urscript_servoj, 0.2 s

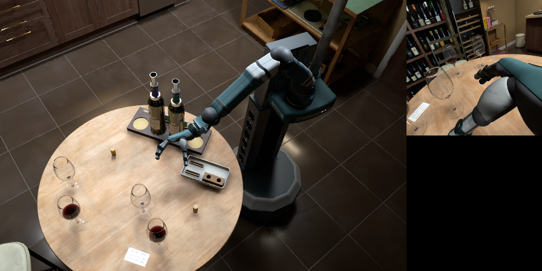R joints 82 34 89 -6 67, 199 -733 203, 63 -52 -57, -64 -77 0, 96, tips 15 -12 123, 21 106 124, 4 107 125. Torso joints 677. Base. Camera 922 -992 1451, -51 28 -81, 42 90 4
servoj([1.4321, 0.5887, 1.5563, -0.1006, 1.1717])
rq_move(0)
set_thumb([0.015, -0.012, 0.123])
set_index([0.021, 0.106, 0.124])
set_middle([0.004, 0.107, 0.125])
set_torso([0.677])
set_base([0.000, 0.000, 0.0000])

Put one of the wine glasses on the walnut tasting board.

servoj([1.4337, 0.5913, 1.5516, -0.0981, 1.1710])
set_middle([0.004, 0.106, 0.125])
set_base([0.056, -0.002, -0.0692])
